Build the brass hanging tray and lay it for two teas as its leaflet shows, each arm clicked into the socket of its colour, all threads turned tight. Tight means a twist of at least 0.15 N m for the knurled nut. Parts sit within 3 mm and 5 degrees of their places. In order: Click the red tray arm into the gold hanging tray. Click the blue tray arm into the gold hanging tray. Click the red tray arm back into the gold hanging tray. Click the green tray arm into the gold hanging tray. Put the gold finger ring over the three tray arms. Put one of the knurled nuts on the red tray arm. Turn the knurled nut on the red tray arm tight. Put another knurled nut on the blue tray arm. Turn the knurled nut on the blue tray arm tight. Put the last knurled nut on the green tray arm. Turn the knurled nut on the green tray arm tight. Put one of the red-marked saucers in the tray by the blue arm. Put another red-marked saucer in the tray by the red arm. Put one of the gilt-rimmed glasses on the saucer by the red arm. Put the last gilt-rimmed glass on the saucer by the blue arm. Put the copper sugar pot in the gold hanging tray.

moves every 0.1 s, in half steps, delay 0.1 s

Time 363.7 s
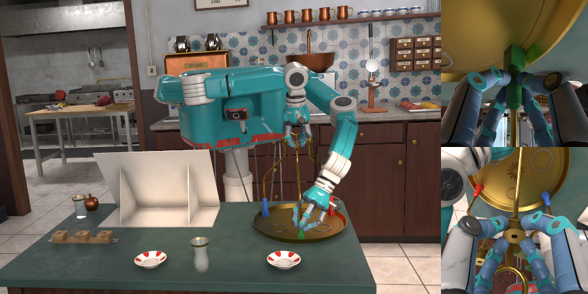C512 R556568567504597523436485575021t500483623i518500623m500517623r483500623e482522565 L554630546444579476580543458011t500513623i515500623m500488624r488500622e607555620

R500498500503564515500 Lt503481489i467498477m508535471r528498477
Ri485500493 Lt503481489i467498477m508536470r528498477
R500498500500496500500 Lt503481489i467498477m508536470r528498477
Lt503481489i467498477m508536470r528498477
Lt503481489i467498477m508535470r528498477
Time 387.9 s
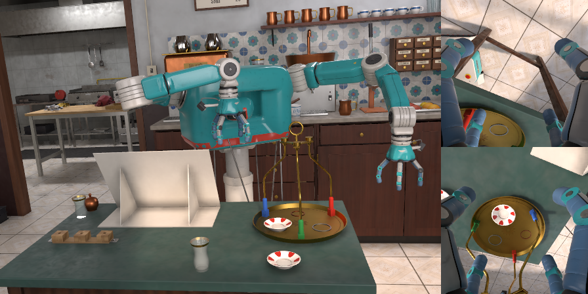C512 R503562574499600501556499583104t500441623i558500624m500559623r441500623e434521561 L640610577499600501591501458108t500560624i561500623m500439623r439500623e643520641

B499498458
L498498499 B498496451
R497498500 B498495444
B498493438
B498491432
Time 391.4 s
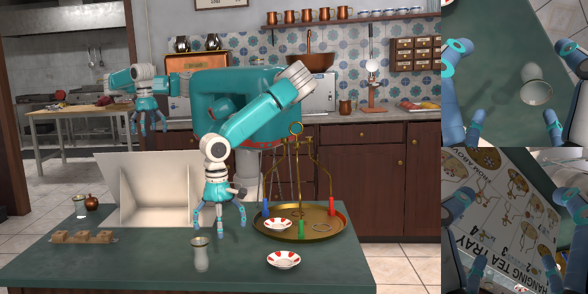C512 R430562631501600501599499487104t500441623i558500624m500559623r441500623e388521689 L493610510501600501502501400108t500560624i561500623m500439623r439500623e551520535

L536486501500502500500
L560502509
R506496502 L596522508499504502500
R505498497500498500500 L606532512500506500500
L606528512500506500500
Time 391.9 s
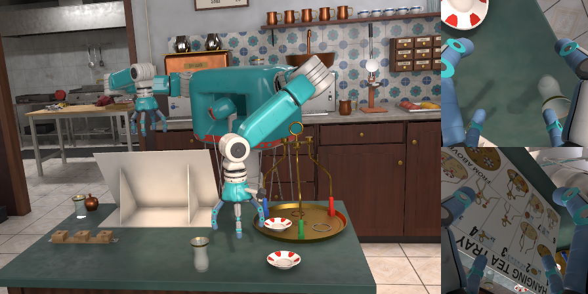C512 R430562631501600501599499487104t500441623i558500624m500559623r441500623e388521690 L508612511500600500499500400108t500560624i561500623m500439623r439500623e562517535

L600524509499506502500
R499496504 L594528504499506502500
R500496503500502500500 L575536498500506500500
L552542497
L528538498500502500500
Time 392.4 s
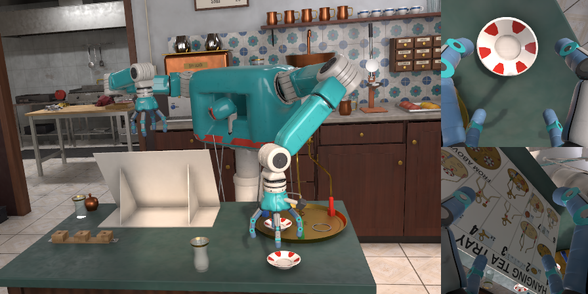C512 R430562631501600501599499487104t500441623i558500624m500559623r441500623e388521689 L532621512500600500494500400108t500560624i561500623m500439623r439500623e580518536

R500498503 L513530498
L504516498
hold
hold
L503508500500494500500
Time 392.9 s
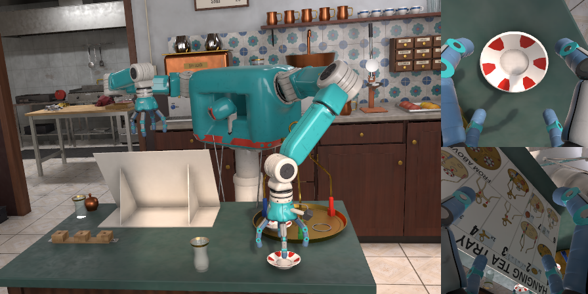C512 R430562631501600501599499487104t500441623i558500624m500559623r441500623e388521689 L535627512500600500494500400108t500560624i561500623m500439623r439500623e580521536

L503522500500486500500
L504530498500484500500
L503532500500488500500
L503528500e483516496
L502524501
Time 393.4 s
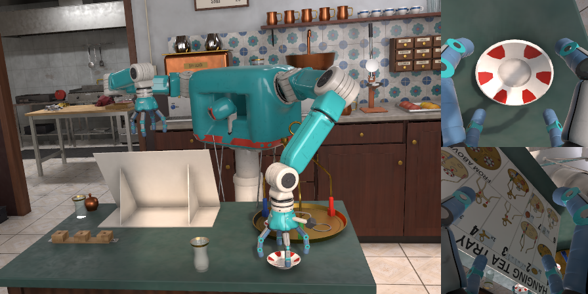C512 R430562631501600501599499487104t500441623i558500624m500559623r441500623e388521689 L536634511500600500504500400108t500560624i561500623m500439623r439500623e578525536

L500514500
L502510501
hold
hold
Lt500495500i495500500m500504500r504500500
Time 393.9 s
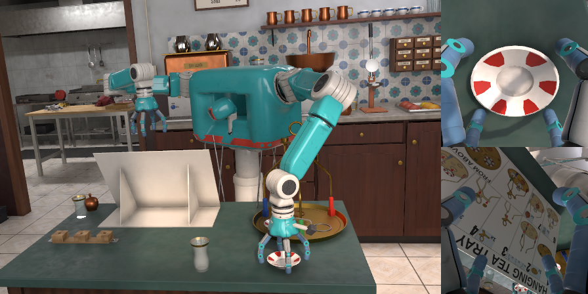C512 R430562631501600501599499487104t500441623i558500624m500559623r441500623e388521689 L536638511500600500504500400108t500560624i561500623m500439623r439500623e576528535

Lm500505500r505500500
Li495500500m500505500r505500500
Li495500500m500505500r505500500
Lt500499500i494500500m500505500r505500500
L500498500t500498500i494500500m500505500r505500500
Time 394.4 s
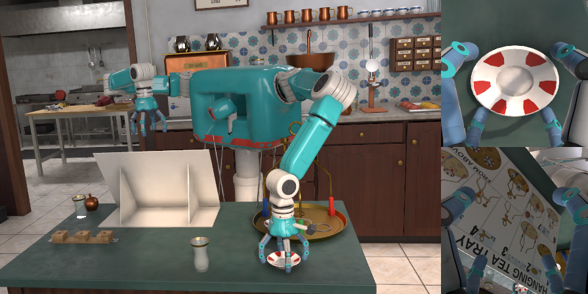C512 R430562631501600501599499487104t500441623i558500624m500559623r441500623e388521689 L536638511500600500504500400097t500556623i554500623m500445623r445500623e576528535

Lt500497500i494500500m500505500r505500500
Lt500497500i494500500m500505500r505500500
Lt500497500i495500500m500505500r505500500
Lt500496500i499500500m500505500r501500500
Lt500496500m500500501
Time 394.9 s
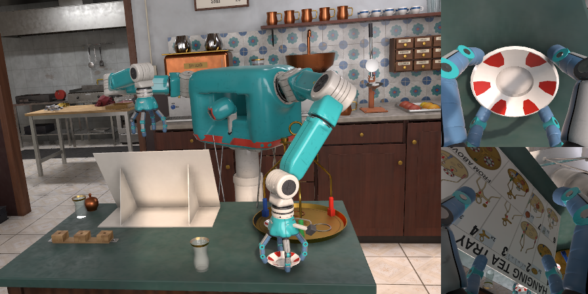C512 R430562631501600501599499487104t500441623i558500624m500559623r441500623e388521689 L535638511500600500504500400087t500552623i548500623m500451623r450500623e576528535

Lt500496500m500499500
Lt500499500i496500500m500504500r504500500
Li495500500m500507500r505500500
L502496501
L502490501m500504500
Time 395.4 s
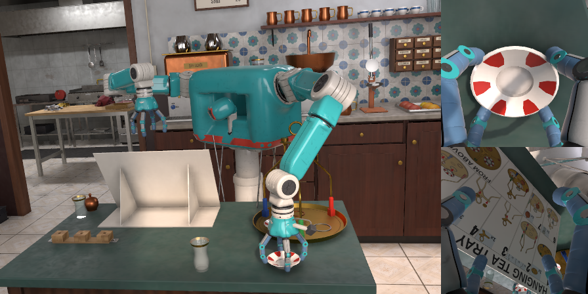C512 R430562631501600501599499487104t500441623i558500624m500559623r441500623e388521689 L535638511500600500504500400085t500550623i548500623m500452623r451500623e576528535

L502484501
L502474501
L499464502
L500456503
L502458501r504500500
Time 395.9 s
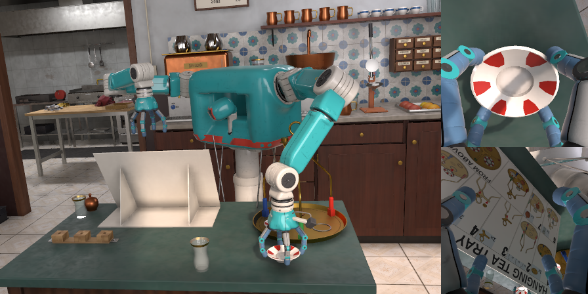C512 R430562631501600501599499487104t500441623i558500624m500559623r441500623e388521689 L535632511500600500504500400085t500550623i548500623m500452623r451500623e578525535

L502472501
hold
hold
hold
hold
L513482509
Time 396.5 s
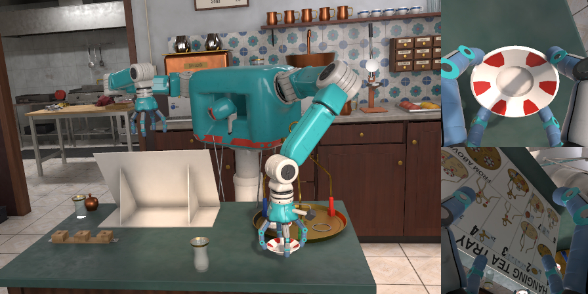C512 R430562631501600501599499487104t500441623i558500624m500559623r441500623e388521689 L535628511500600500504500400085t500550623i548500623m500452623r451500623e580521536

L531470519500498500500
L557474535
L578488548500496500500
L589498553
L593504551500496500500
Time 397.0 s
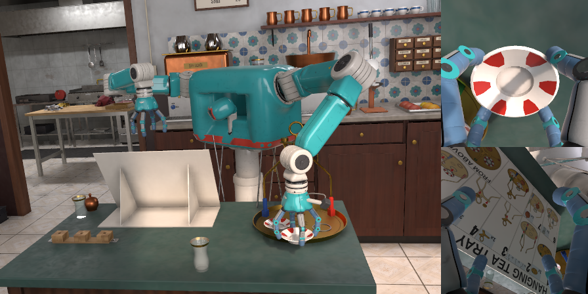C512 R430562631501600501599499487104t500441623i558500624m500559623r441500623e388521689 L549624519500600500506500400085t500550623i548500623m500452623r451500623e591516540

L592506550500494503500
L590508548500494503500
L584508556500494500500
L575506566500496500500
L553504582500496500500
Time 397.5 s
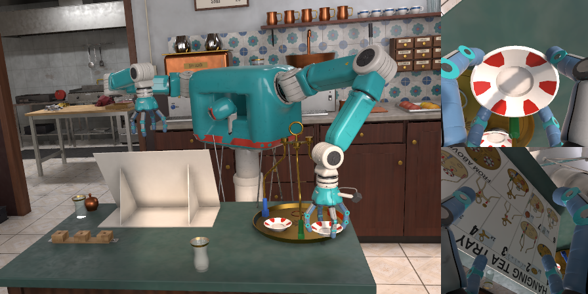C512 R430562631501600501599499487104t500441623i558500624m500559623r441500623e388521689 L572626534499600500511500401085t500550623i548500623m500452623r451500623e609513550

L530502594500494500500
L506500600
L492500601500496500500
L486506588500496500500
L484512568
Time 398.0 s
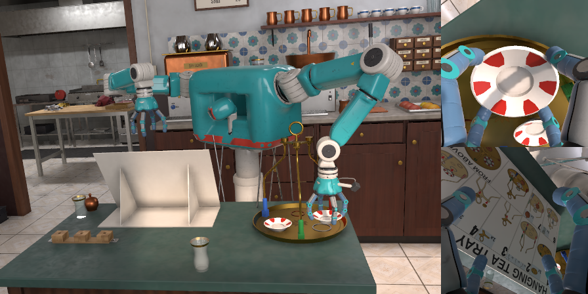C512 R430562631501600501599499487104t500441623i558500624m500559623r441500623e388521689 L577627559499600499514499401085t500550623i548500623m500452623r451500623e616512556

L489516543502498501500
L493518523
L498512512
hold
hold
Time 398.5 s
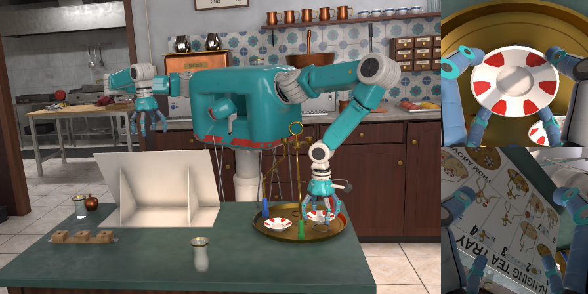C512 R430562631501600501599499487104t500441623i558500624m500559623r441500623e388521689 L574631567498600500516500401085t500550623i548500623m500452623r451500623e613517552

hold
hold
hold
L500498500
L501498498498500499500r504501500
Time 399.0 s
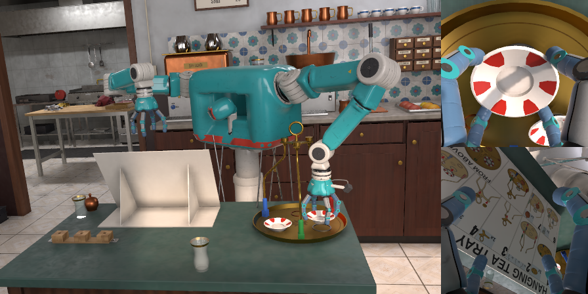C512 R430562631501600501599499487104t500441623i558500624m500559623r441500623e388521689 L574631567498600500516500401085t500550623i548500623m500452623r451500623e613517552

Lr504501500
L500498500r504501500
Li497501500r504501500
L500498500i497501500r504501500
L502504494502504501500i497501500r504501500
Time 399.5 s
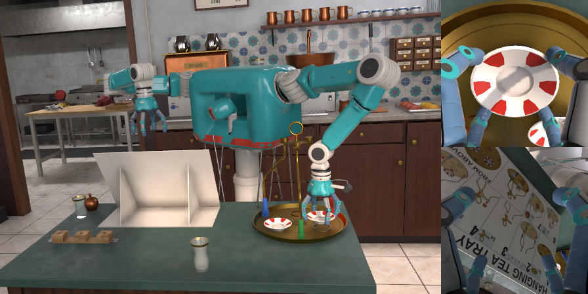C512 R430562631501600501599499487104t500441623i558500624m500559623r441500623e388521689 L574632567499600499516499401085t500550623i548500623m500452623r451500623e612517552

L503512490502506501500i496501500r504501500
L502514491i496501500r504501500e500514497
L501510498500502500500t500498500i497501500r504501500
L503506500i497501500r504501500
L500502500i497501500r504501500
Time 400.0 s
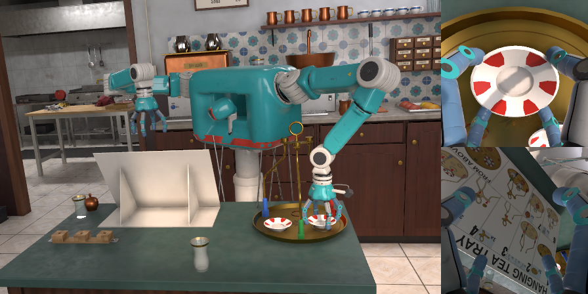C512 R430562631501600501599499487104t500441623i558500624m500559623r441500623e388521689 L575635565498600500512500401085t500550623i548500623m500452623r451500623e612520551

Li496501500r504501500
Li496501500r504501500
Li496501500r504501500
Li497501500r504501500
hold
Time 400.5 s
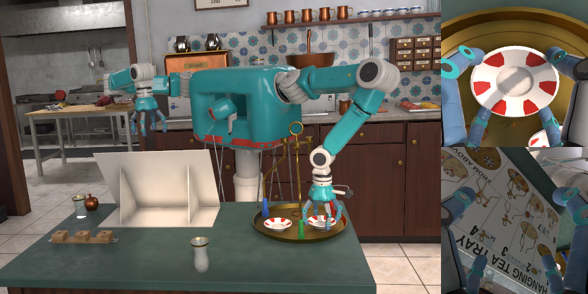C512 R430562631501600501599499487104t500441623i558500624m500559623r441500623e388521689 L574635565498600500512500401084t500550623i548500623m500452623r451500623e612520551

L502500501
L502502501498500499500
L502502501
L502502501
L502504501
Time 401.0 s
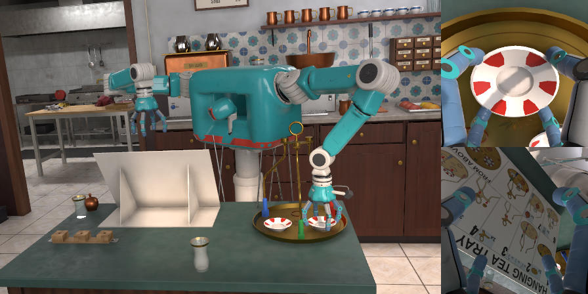C512 R430562631501600501599499487104t500441623i558500624m500559623r441500623e388521689 L575636565499600499512499401084t500550623i548500623m500452623r451500623e611521550

L500504500
L500504500
L502504501
hold
Li497501500r502501500
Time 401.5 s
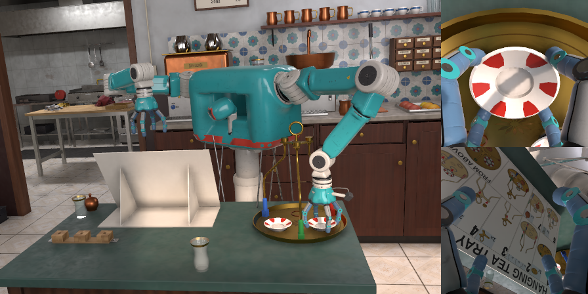C512 R430562631501600501599499487104t500441623i558500624m500559623r441500623e388521689 L575638566499600499512500401083t500550623i547500623m500453623r452500623e611522550

Li498501500m500502500r502501500
Li498501500r502501500
L500498500t500499500i499501500m500501500r502501500
Lr501500500
Lt500501500i501500500m500499500r499500500
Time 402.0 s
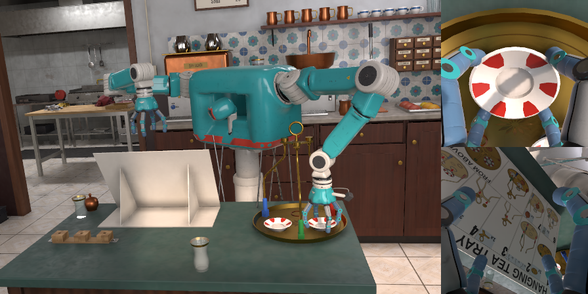C512 R430562631501600501599499487104t500441623i558500624m500559623r441500623e388521689 L575638565499600499512499401083t500550623i547500623m500453623r452500623e611522550

Lt500503500i502500500m500498500r497500500
Lt500504500i504500500m500496500r496500500
Lt500505500i505500500m500495500r495500500
Lt500507500i510500500m500490500r491500500
Li509500500
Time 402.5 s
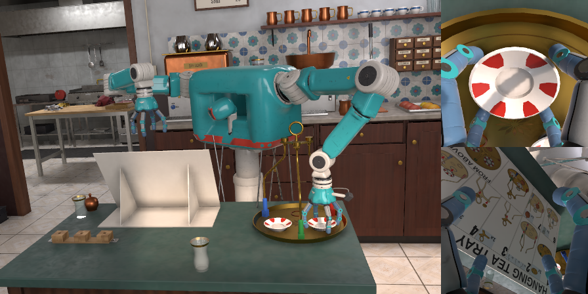C512 R430562631501600501599499487104t500441623i558500624m500559623r441500623e388521689 L575638565499600499512499401092t500554623i551500623m500449623r448500623e611522550

Lr495500500
hold
hold
hold
hold
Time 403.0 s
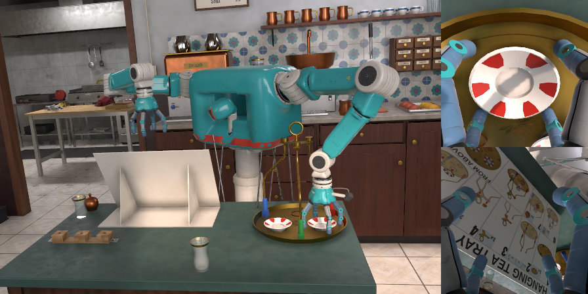C512 R430562631501600501599499487104t500441623i558500624m500559623r441500623e388521689 L575638565499600499512499401103t500559623i558500623m500442623r442500623e611522550

hold
L502488501
L502476501
L500460500
L501448498
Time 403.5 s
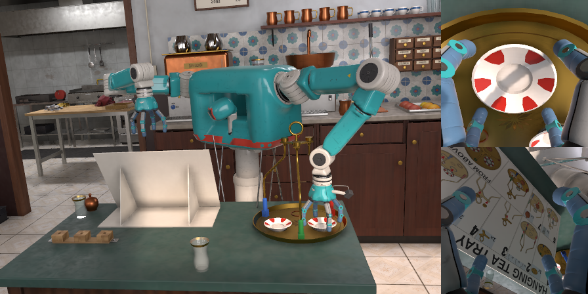C512 R430562631501600501599499487104t500441623i558500624m500559623r441500623e388521689 L575635565499600499513500401104t500559623i558500623m500442623r442500623e612521551

L507454480
L512466455t500494500i496500500m500504500r504500500
L508474426t500486500i488500500m500512500r512500500
L499476402i488500500r512500500
L490480392i488500500m500512500r512500500
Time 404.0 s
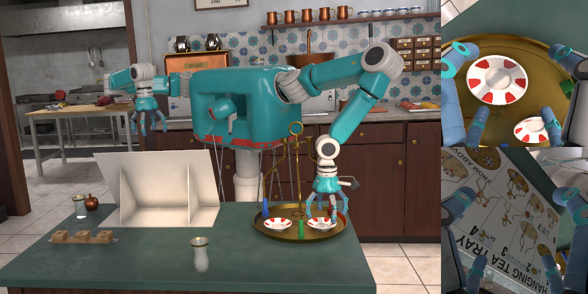C512 R430562631501600501599499487104t500441623i558500624m500559623r441500623e388521689 L576625553499600499513500401088t500550624i552500623m500448623r448500623e617511558

L483482391499502502500i495500500m500505500r505500500
L474484391499508502500t500498500i495500500m500505500r505500500
L469482395500514500500t500496500i496500500m500504500r504500500
L457480400500518500500t500501500i493500500m500507500r507500500
L447480408500520500500t500501500i494500500r506500500e450516460
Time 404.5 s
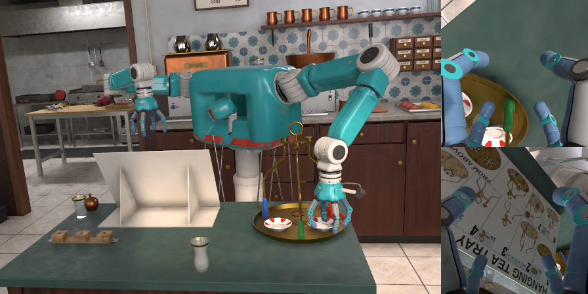C512 R430562631501600501599499487104t500441623i558500624m500559623r441500623e388521689 L570621524499600500506500400072t500543623i542500623m500458623r458500623e612512553

L431478420498522499500t500498500i498500500m500502500r502500500e443514459
L418474433498524499500t500495499i498500499m500502499r502500499e439516461
L408472450498524499500t500497500i502500500m500498500r498500500e436516464
L404472465498524499500e431508467
L398472478500524500500e428508470
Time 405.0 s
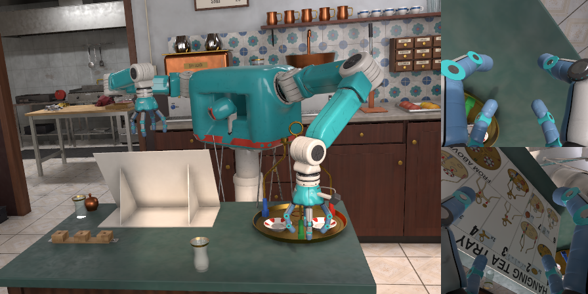C512 R430562631501600501599499487104t500441623i558500624m500559623r441500623e388521689 L549615506499600500485500401066t500541623i539500623m500461623r461500623e597517543

L394474488500526500500
L393478496498526499500
L394478501498524499500
L393480506500524500500
L390482509499524502500
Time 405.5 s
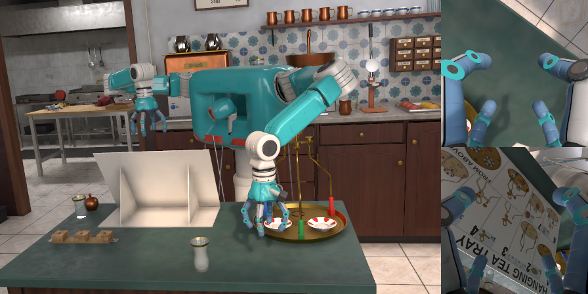C512 R430562631501600501599499487104t500441623i558500624m500559623r441500623e388521689 L520609503500600500463500407068t500541623i540500623m500460623r460500623e577519536

L392488513499522502500
L392490516500520500500
L391496520500516500500
L394506523498512499500
L414518524498508499500
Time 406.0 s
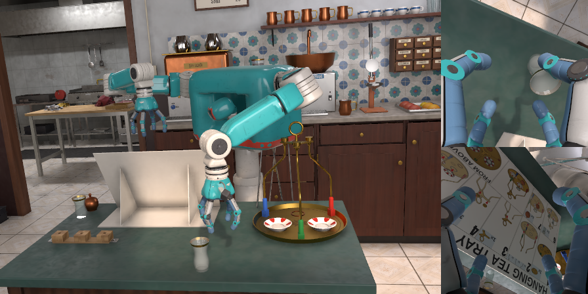C512 R430562631501600501599499487104t500441623i558500624m500559623r441500623e388521689 L490607507500600501447501415068t500541623i540500623m500460623r460500623e554524535

L435524524
L463526521
L482524518
L494514510
hold
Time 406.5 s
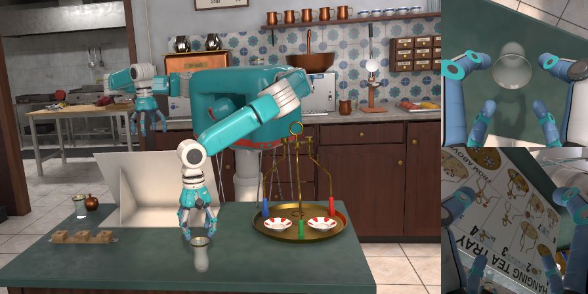C512 R430562631501600501599499487104t500441623i558500624m500559623r441500623e388521689 L478614512501600500444501417068t500541623i540500623m500460623r460500623e539530538

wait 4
L502496501
hold
hold
L504512501
L507530501500500503500
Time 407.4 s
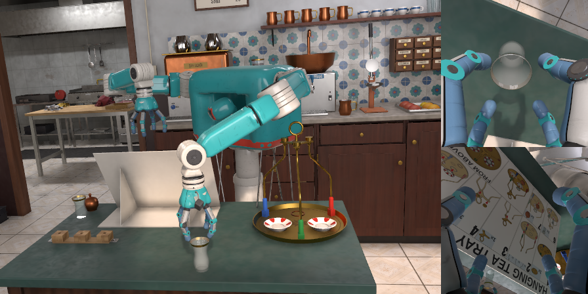C512 R430562631501600501599499487104t500441623i558500624m500559623r441500623e388521689 L478615512500600500444500417068t500541623i540500623m500460623r460500623e539531538

L507542501
L506544500
L504538501
L502532501t500495500i496500500m500504500r504500500
L502522501i495500500m500505500r505500500
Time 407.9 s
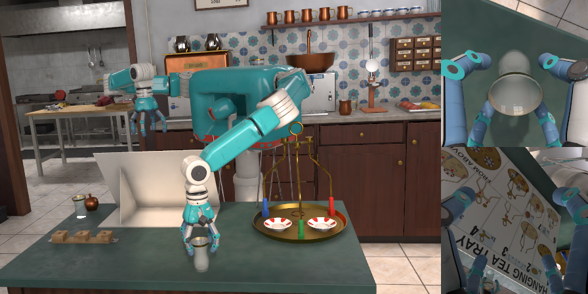C512 R430562631501600501599499487104t500441623i558500624m500559623r441500623e388521689 L479626512499600500444500417068t500541623i540500623m500460623r460500623e538537539

L502514501t500495500i495500500m500505500r505500500
L500504500t500494500i495500500m500505500r505500500
Lt500494500i495500500m500505500r505500500
Lt500494500i495500500m500505500r505500500
Lt500494500i495500500m500505500r505500500
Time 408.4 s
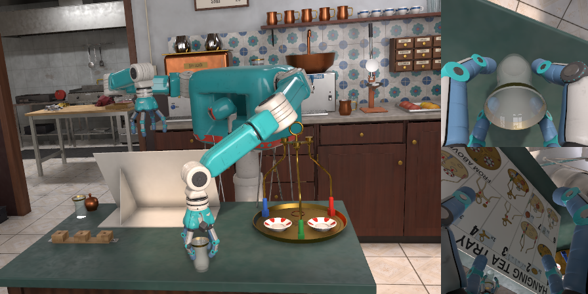C512 R430562631501600501599499487104t500441623i558500624m500559623r441500623e388521689 L479629512499600500444500417052t500532624i533500623m500467623r467500623e537540540

Lt500494500i495500500m500505500r505500500
Lt500494500i495500500m500506500r505500500
Lt500494500i495500500m500506500r505500500
Lt500494500i495500500m500506500r505500500
Lt500494500i495500500m500506500r505500500
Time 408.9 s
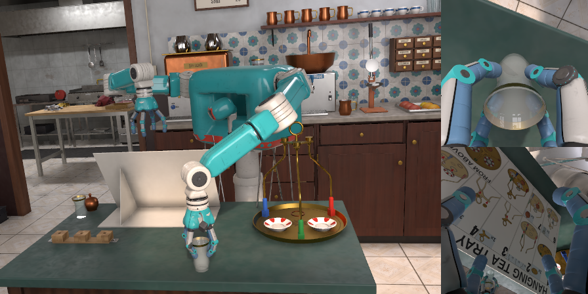C512 R430562631501600501599499487104t500441623i558500624m500559623r441500623e388521689 L479629512499600500444500417035t500523624i526500623m500474623r474500623e537540540

Lt500499500i495500500m500501500r505500500
Lt500497498i497500499m500504498r503500499
Lt500493497i493500497m500509496r508500497
L503492503t500489495i488500494m500514494r513500494
L502484501t500488495i486500494m500516494r514500494
L502472501i487500495
L502462501t500490496
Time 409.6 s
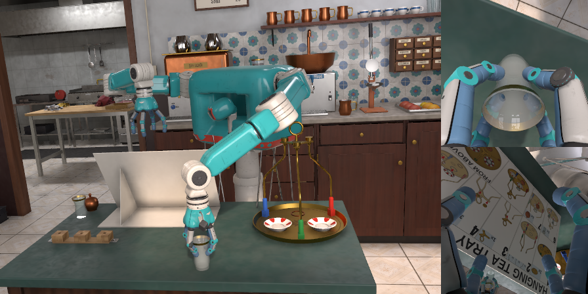C512 R430562631501600501599499487104t500441623i558500624m500559623r441500623e388521689 L479628512499600500444500417031t500521623i523500623m500476623r477500623e537539540

L502456501m500515494
L502458501
L502472501
hold
hold
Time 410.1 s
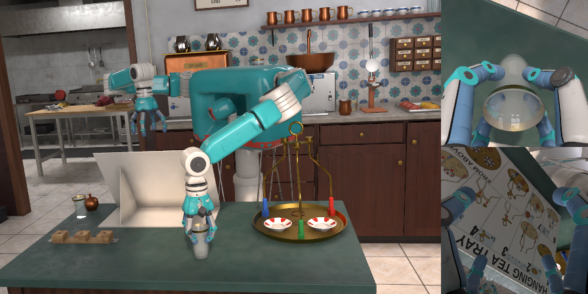C512 R430562631501600501599499487104t500441623i558500624m500559623r441500623e388521689 L479619512499600500444500417031t500521623i523500623m500476623r477500623e540533538

hold
L502476501e498478499
L502452501e504468495
L500428500e512458495
L500420503
L502422501
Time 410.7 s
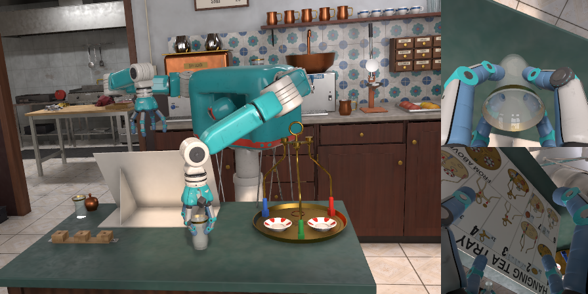C512 R430562631501600501599499487104t500441623i558500624m500559623r441500623e388521689 L479611512499600500445500417031t500521623i523500623m500476623r477500623e541527537

L502434501
L502452501
L502466501
L502482501
hold
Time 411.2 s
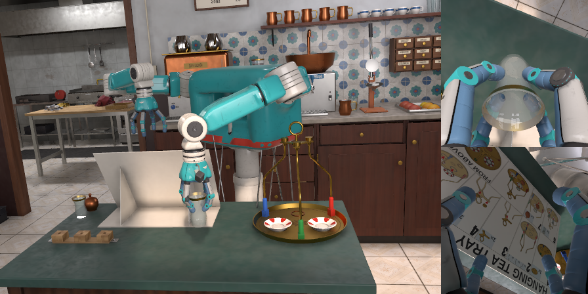C512 R430562631501600501599499487104t500441623i558500624m500559623r441500623e388521689 L479596512499600500445500417031t500521623i523500623m500476623r477500623e544519537

hold
B499500500
L502496501 B490500497
B476500493
B466500490
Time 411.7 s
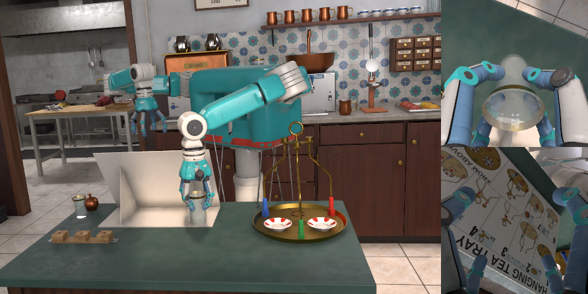C512 R430562632501600502599499487104t500441623i558500624m500559623r441500623e389521691 L479596513500600501444500417031t500521623i523500623m500476623r477500623e545519538

L506490508 B465500490
B475500490
B486499493
B485500497
Li488499495r513499494 B475500498
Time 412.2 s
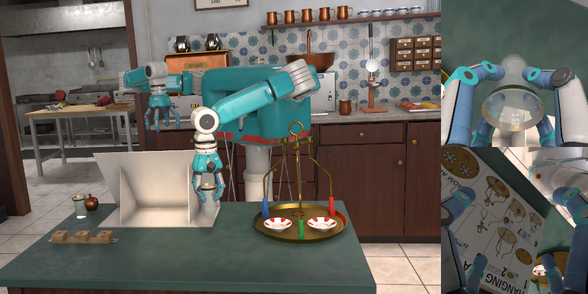C512 R440562645501600501599499484104t500441623i558500624m500559623r441500623e399521704 L486595525499600500442499418031t500521623i523500623m500476623r477500623e552519547

Li488499495r513499494 B471499501
Li488499495r513499495 B478499502
Li488499495r513499495 B490499502
Li488499495r513499495 B498499508
Li488498495r513499495 B499499519
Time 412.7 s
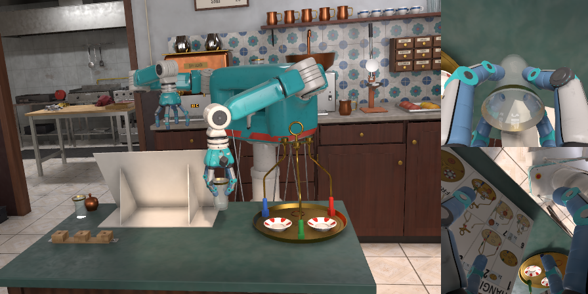C512 R448561654500600501599500484104t500441623i558500624m500559623r441500623e407521711 L494594533499600500442499418031t500521623i523500623m500476623r477500623e559519555

L507492504i488498495r513498495 B499500532
R512492508 Li488498495r513498495 B499501540
L503496500i488498495r513498495 B499502550
Li488498495r513498495 B499503561
R501498498 Li488498495r513498495 B499503569
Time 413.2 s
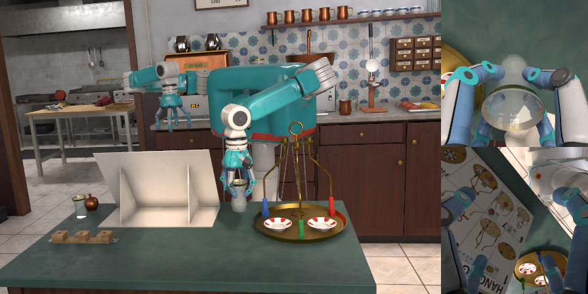C512 R451562644501600501600499495104t500441623i558500624m500559623r441500623e405521698 L510595529499600500451500413031t500521623i523500623m500476623r477500623e573519559

Li488498495r513498495 B498506570
L500496503i488498495r513498495 B498509573
Li488498495r513498495 B498511579
R503498497 L504500498i488498495r513498495 B497513580
Li488498495r513498495 B496516576
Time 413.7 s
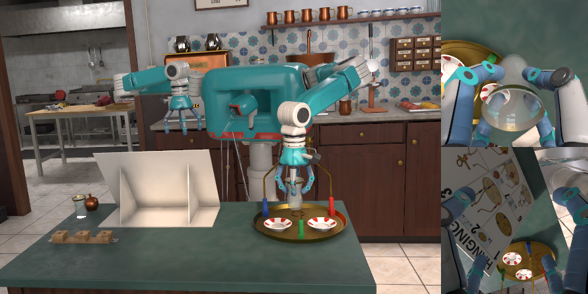C512 R464562623501600501598499522104t500441623i558500624m500559623r441500623e405521663 L552595529499600500477500403031t500521623i523500623m500476623r477500623e604519575

Li488498495r513498495 B496520573
Li488498495r513498495 B496523569
Li488498495r513498495 B495526562
Li488498495r513498495 B494528558
Li488498495r513498495 B494530555
